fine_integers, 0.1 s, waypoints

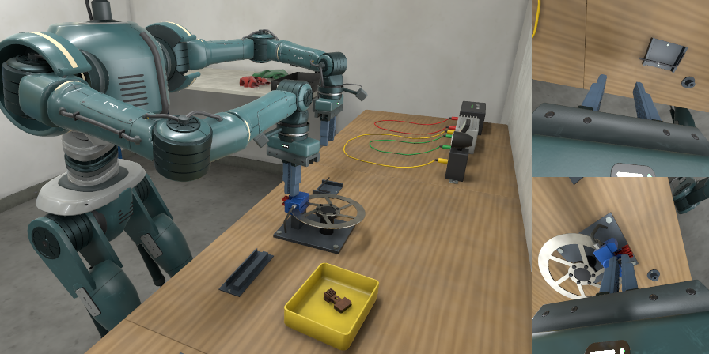R 451 21 95, 0 -1 -100, -91 41 -1, 6. L 471 335 118, -1 0 -100, -14 -99 0, 44. Base. Camera 658 -777 476, -29 87 -39, 95 32 0
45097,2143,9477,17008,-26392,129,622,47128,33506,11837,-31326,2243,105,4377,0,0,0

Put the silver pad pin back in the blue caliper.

45149,2287,9486,7236,-30630,59,0,47165,33475,11775,-31301,2326,83,4377,4,35,-5
